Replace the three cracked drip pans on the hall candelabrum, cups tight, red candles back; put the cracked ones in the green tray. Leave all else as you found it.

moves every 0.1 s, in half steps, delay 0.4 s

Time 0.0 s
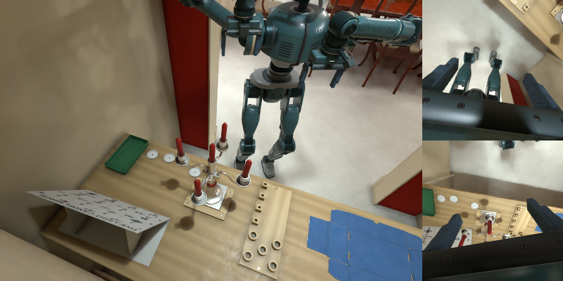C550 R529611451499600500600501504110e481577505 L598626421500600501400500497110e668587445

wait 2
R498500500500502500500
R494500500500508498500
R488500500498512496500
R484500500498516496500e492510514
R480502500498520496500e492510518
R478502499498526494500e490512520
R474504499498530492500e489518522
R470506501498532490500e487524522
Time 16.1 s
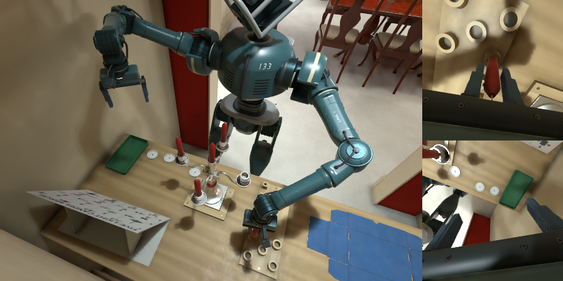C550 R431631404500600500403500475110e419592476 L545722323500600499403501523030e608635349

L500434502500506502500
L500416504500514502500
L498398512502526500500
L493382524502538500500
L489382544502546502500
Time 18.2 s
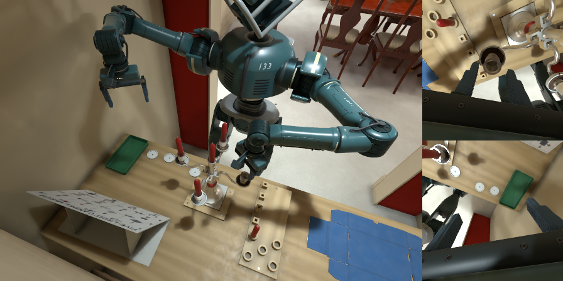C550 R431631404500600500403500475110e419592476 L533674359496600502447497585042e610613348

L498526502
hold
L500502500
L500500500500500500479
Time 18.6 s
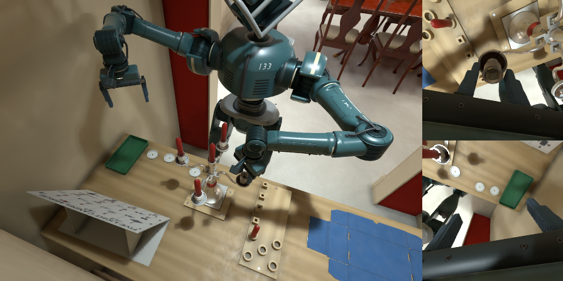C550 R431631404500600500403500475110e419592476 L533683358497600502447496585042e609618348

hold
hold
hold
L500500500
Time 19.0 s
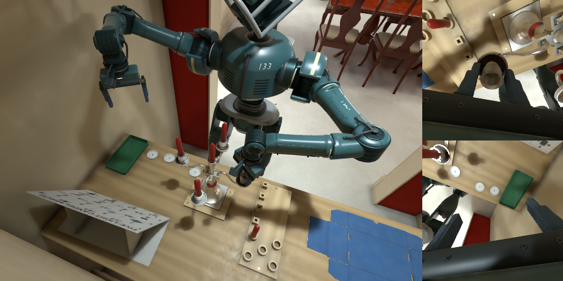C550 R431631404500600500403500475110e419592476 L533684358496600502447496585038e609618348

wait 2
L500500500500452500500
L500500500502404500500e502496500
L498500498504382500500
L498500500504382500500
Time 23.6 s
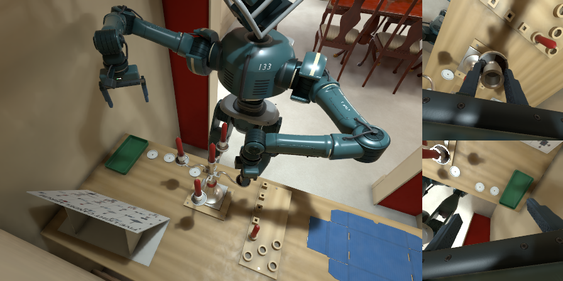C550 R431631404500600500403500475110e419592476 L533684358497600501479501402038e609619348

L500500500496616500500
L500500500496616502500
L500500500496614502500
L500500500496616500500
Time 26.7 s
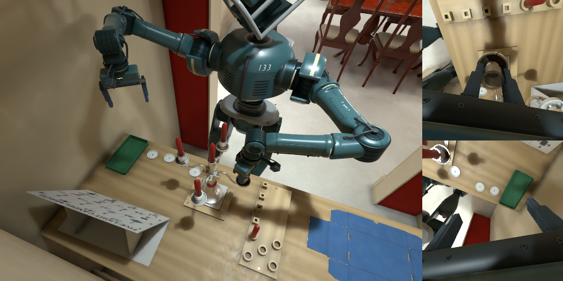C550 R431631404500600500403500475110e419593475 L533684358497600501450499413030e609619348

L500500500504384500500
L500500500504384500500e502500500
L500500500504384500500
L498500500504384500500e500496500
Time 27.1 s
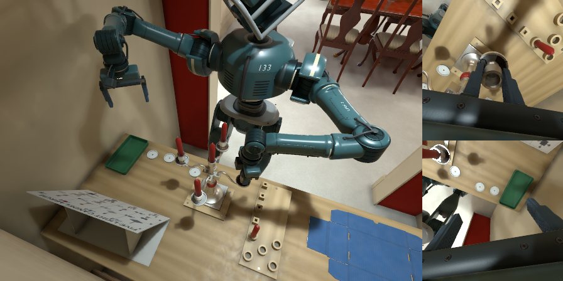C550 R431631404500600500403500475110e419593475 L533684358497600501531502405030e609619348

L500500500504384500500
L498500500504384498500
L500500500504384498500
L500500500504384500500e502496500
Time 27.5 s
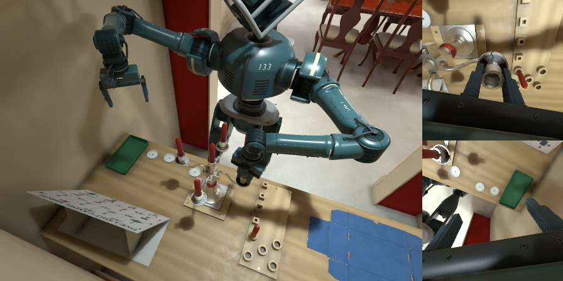C550 R431631404500600500403500475110e419592476 L533684358497600501591504459030e609619348

L500500500504384500500
L500500500504392500510
L500500500502430500508
L500500500500478500500
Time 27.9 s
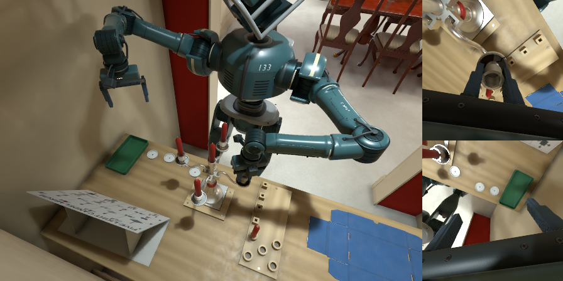C550 R431631404500600500403500475110e419592475 L533684358497600501592502540030e609619348

L500500500498542500500
L500500500498590500500
L500500500496614500500e500492500
L500500500496616500500
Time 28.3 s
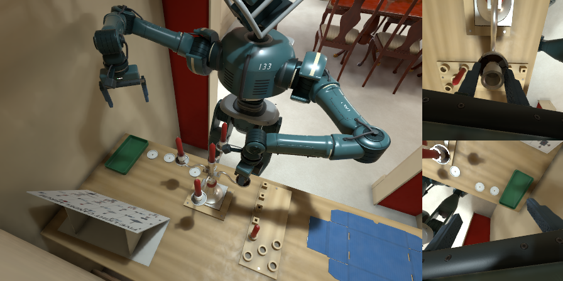C550 R431631404500600500403500475110e419592476 L533684358496600501551501586038e609620348

L500500500496616500500
L500500500496614502500
L500500500496614502500
L500500500496616500500
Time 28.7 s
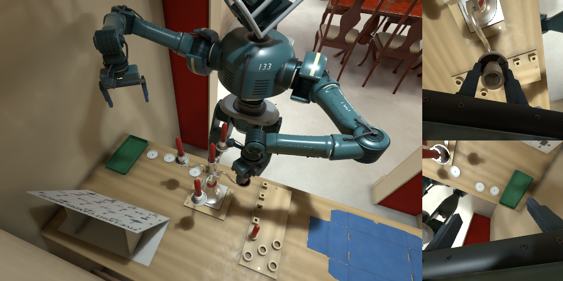C550 R431631404500600500403500475110e419593475 L533684358496600501592503539038e609619348

L500500500496616500500e498496500
L500500500496616502500
L500500500496616502500
L500500500496614500500
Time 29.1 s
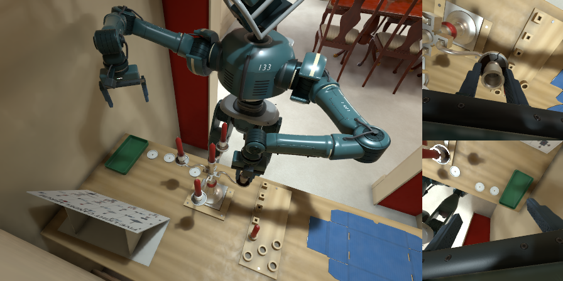C550 R431631404500600500403500475110e419592475 L533684358496600501591504459038e609620348

L500500500496616500500e498498500
L500500500496616502500
L500500500496616502500
L500500500496616502500e502496500
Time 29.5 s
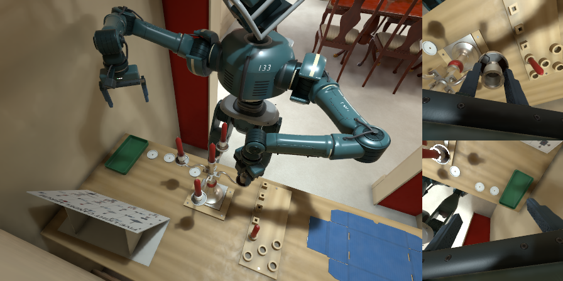C550 R431631404500600500403500475110e419593475 L533684358496600501531503405038e609619348

L500500500496616500500
L500500500496614500500
L500502500496614500500
L500500500496616502500
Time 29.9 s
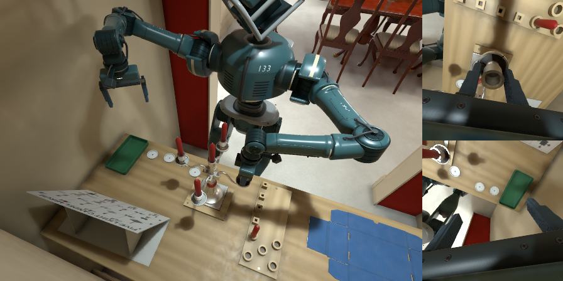C550 R431631404500600500403500475110e419593475 L533684358496600502449499414038e609619348

L500500500496614502500e502498500
Re500500500 L500500500496614502500
L500500500496616500500e496494500
L500500500496616500500
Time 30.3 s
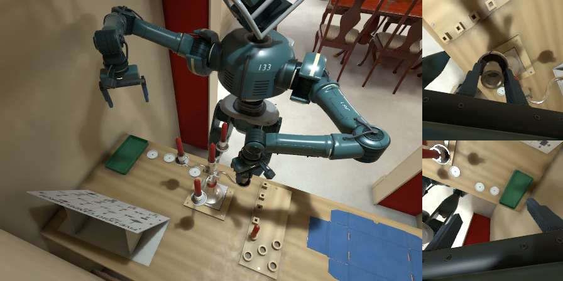C550 R431631404500600500403500475110e419593475 L533684358497600501402497479038e609619348

L498496500496616502500
L500500500496608502483
L500502500496568500500
L500500500498526500500
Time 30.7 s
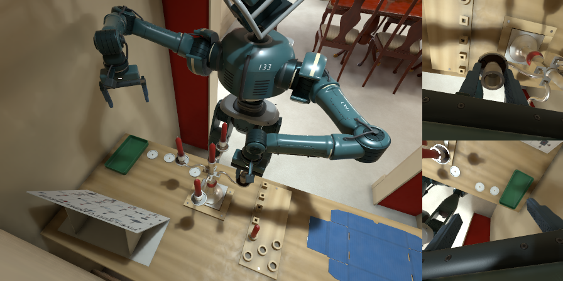C550 R431631404500600500403500475110e419593475 L533684358496600502419496558038e609619348

L500500500500506500500
L500500500
hold
hold
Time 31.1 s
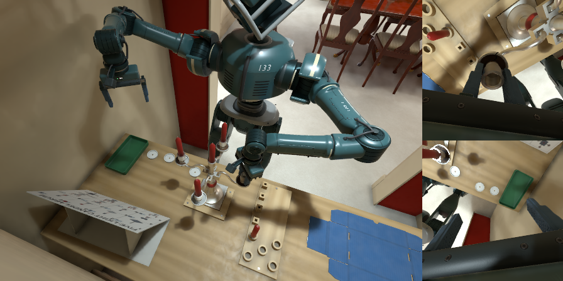C550 R431631404500600500403500475110e419593475 L533684358496600501468497595031e609619348

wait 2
L500500500502454500500
L500500500504408498500e496492500
L500500500504386498500
L500500500504384500500
L500500500504384500500
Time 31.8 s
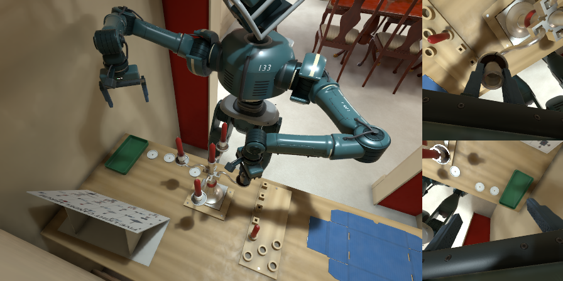C550 R431631404500600500403500475110e419593475 L533684358496600502466497594030e609619348

L500500500504384500500
L498500500504384498500
L498500500504382500500e496494500
L500500500504384500500
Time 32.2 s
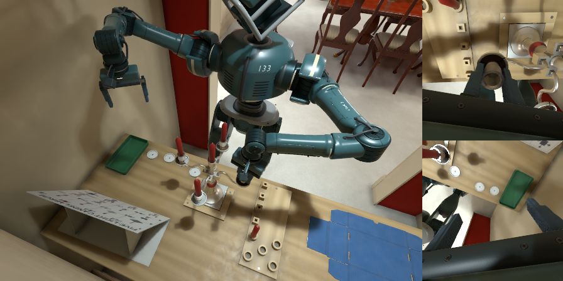C550 R431631404500600500403500475110e419593475 L533684358496600502408496540030e609619348

L500500500504386500500
L498500500504386500500
L498500500504384500500
L498500500504384500500
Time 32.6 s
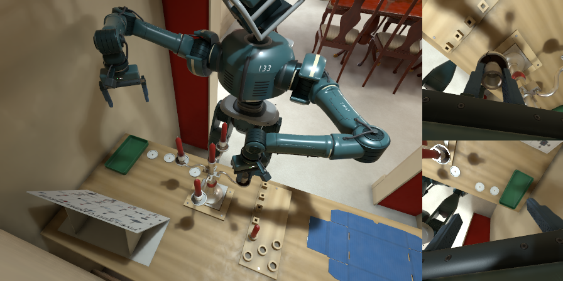C550 R431631404500600500403500475110e419593475 L533684358496600501409497458030e609618348

L498500500504384500500e498494500
L498500500504384500500
L498500500504384500500
L500500500504384500500
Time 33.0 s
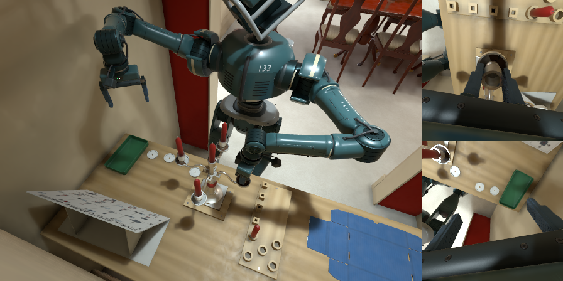C550 R431631404500600500403500475110e419593475 L533684358497600501469500405030e609619348

L498500500504386500500
L498500500504384500500e502498500
L498500500504384500500
L500500500504384500500
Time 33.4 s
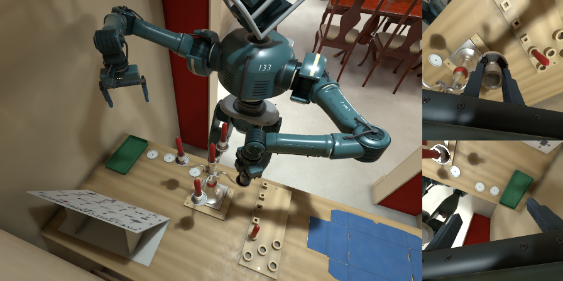C550 R431631404500600500403500475110e419593475 L533683358497600501550503414030e609619348

L500500500504384500500
L500500500504384500500e502498500
L500500500504384498500
L500500500504384498500
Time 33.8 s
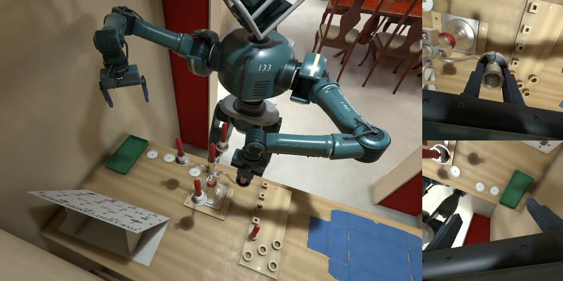C550 R431631404500600500403500475110e419593475 L533683358497600501598504479030e609619348

L500500500504392500510e500498502
L500500500502430500508
L500498500502480500500
L500498500500542500500
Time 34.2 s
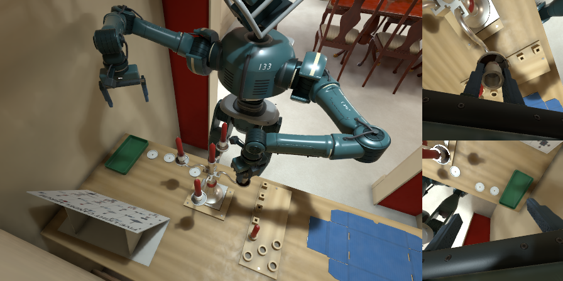C550 R431631404500600500403500475110e419592476 L533683358497600501581502559030e609620348

L500502500496590500500
L500502500496612500500
L500500502496616500500e498496498
L500500500496616502500
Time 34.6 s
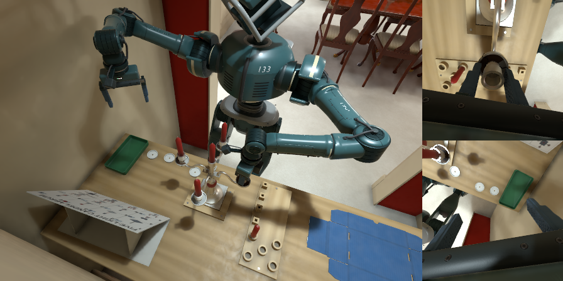C550 R431631404500600500403500475110e419593475 L533683358496600502555501584038e609619348

L500500500496614502500
L502502500496614500500
L498498500494616502500
L498500500496616502500
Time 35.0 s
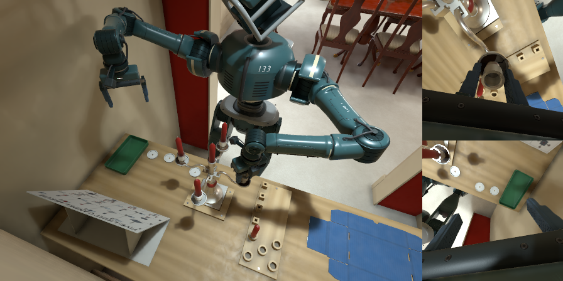C550 R431631404500600500403500475110e419592476 L533683358497600502598503519038e609619348

L500500500496614500500e500494500
L500500500496614500500
L500498500496616502500
L500498500496616502500
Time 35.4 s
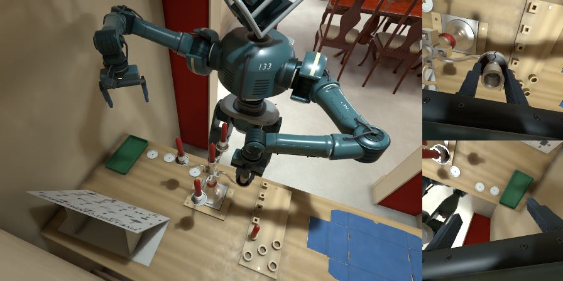C550 R431631404500600500403500475110e419592476 L533683358496600501580504441038e609620348

L502500500496614502500
L500500500496614500500e498498500
L500500500496616500500
L500500500496614502500
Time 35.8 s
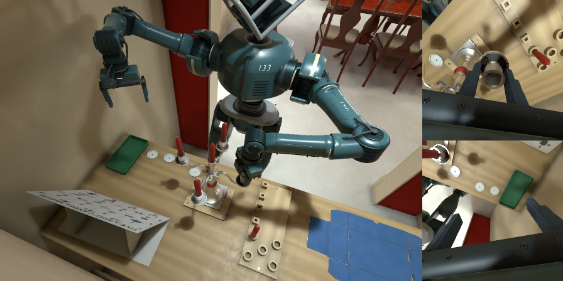C550 R431631404500600500403500475110e419593475 L533683358496600502510502401038e609619348

L500500500496616502500e504496500
L500500500496616502500
L498502500496614500500
L500502500496616500500
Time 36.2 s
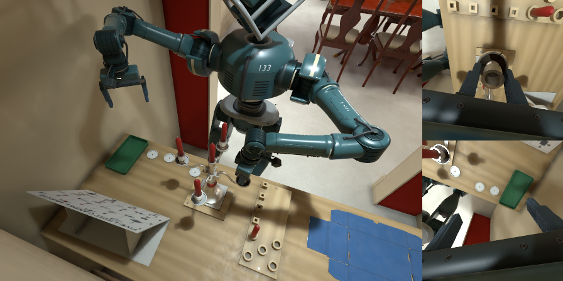C550 R431631404500600500403500475110e419593475 L533683358497600502434499425038e609619348

L500500500496616502500
L502500500496616502500
L500500500494616500500e496494500
L500500500494616500500
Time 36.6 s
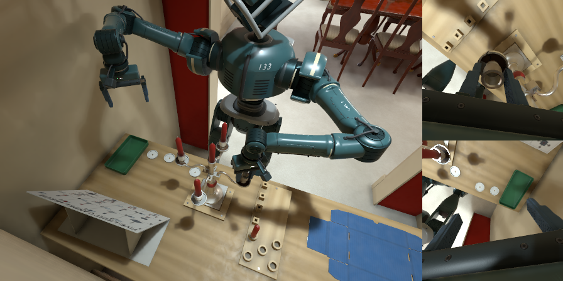C550 R431631404500600500403500475110e419592476 L533683358496600502400496499038e609619348

L498498500496608500483
L500498500498570500500
hold
L500502500500504500500
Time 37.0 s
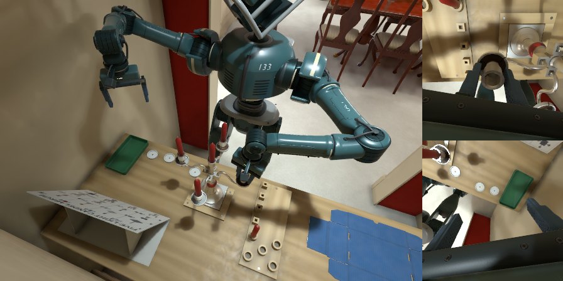C550 R431631404500600500403500475110e419593475 L533684358496600501432497574038e609619348

L500502500500500500500
hold
hold
hold
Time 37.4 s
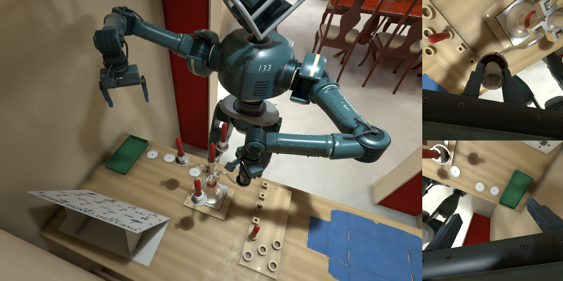C550 R431631404500600500403500475110e419593475 L533683358496600502468497595030e609619348

hold
L500500500502454500500
L500500500504408498500e498498500
L500500500504386498500
L500500500504384498500
L500502500504386500500e500496500
L500502500504386500500
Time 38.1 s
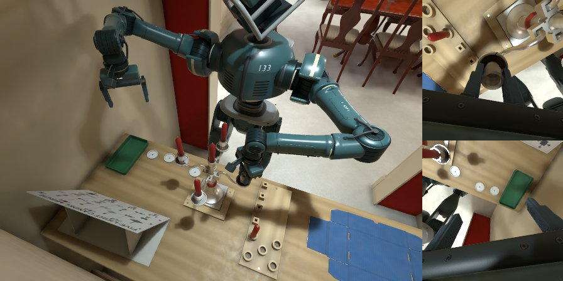C550 R431631404500600500403500475110e419593475 L533683358496600502448497586030e609619348

L498500500504386500500
L498500500504384500500
L498500500504384500500
L498500500504384500500e498496500
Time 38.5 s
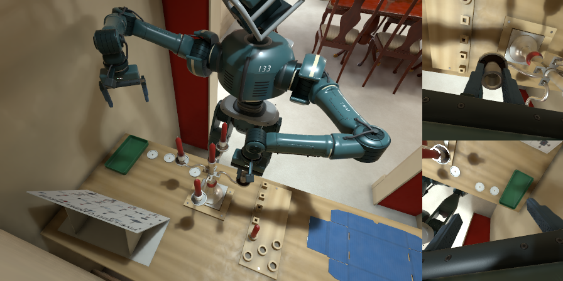C550 R431631404500600500403500475110e419593475 L533683358496600501402496520030e609618348

L498500500504384500500
L498500500504384500500
L498502500504386500500
L496500500504384500500e496496500
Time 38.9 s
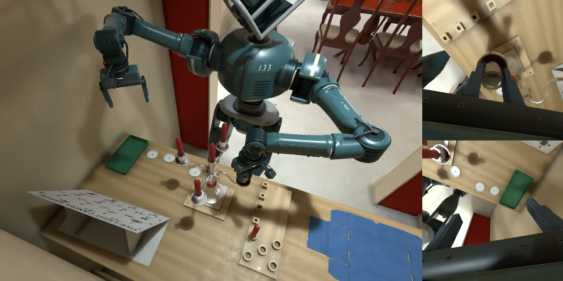C550 R431631404500600500403500475110e419593475 L533683358496600501419498441030e609619348

L496500500504384500500
L496500500504384500500
L498502500504384500500
L498502500504384500500
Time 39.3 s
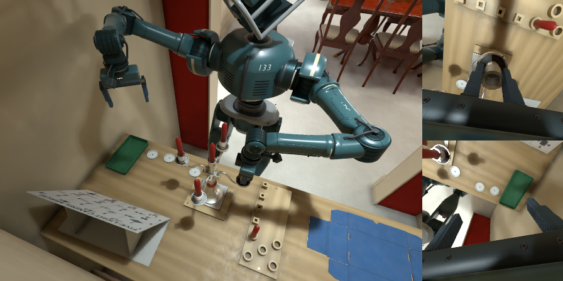C550 R431631404500600500403500475110e419593475 L533683358496600501490501401030e609619348

L498500500504386500500e496496500
L498500500504386498500
L500500500504384498500
L500498500504384500500
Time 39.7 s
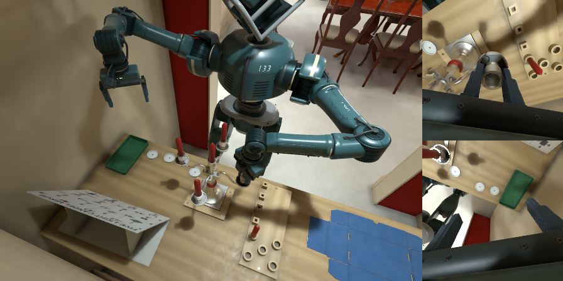C550 R431631404500600500403500475110e419593475 L533683358496600501567504426030e609619348

L500496500504384500500
L500494500504386498500e498494500
L500494500504386498500
L500494500504392500500
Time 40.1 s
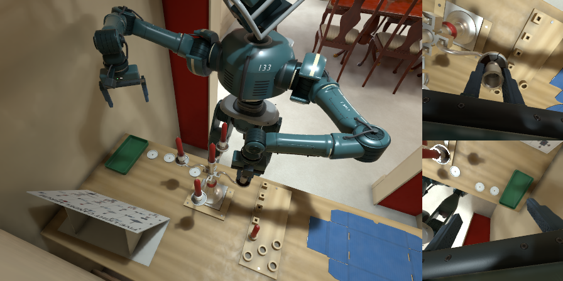C550 R431631404500600500403500475110e419593475 L533683358497600502600503500030e609619348

L500496500502432500500
L500498500502474500500
hold
hold
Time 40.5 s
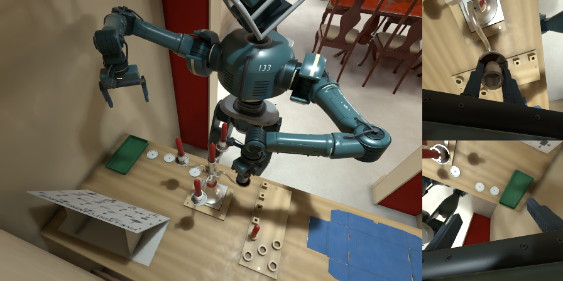C550 R431631404500600500403500475110e419593475 L533682358497600501568501574030e609619348

R518494490500498500460 L502484500500500500500
R537488477500496500500 L508470498
R563486460500492500500 L530466487
R585488450500486500500e523456439 L557470475500500498500
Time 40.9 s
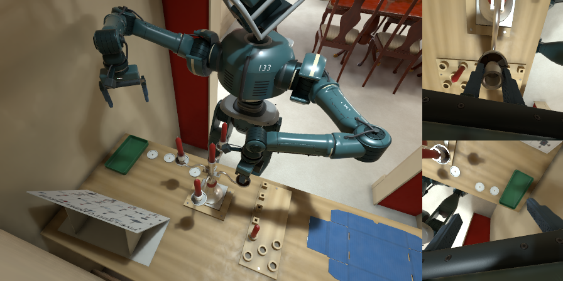C550 R431631404500600500403500475110e419593475 L533682358496600502551500586030e609619348

R601492442500482500500 L587472462
R605498441500482502500 L603476454498500496500
R605506443500480500500 L609476447
R607512445500478500500e546470419 L607472443498500496500e587492548
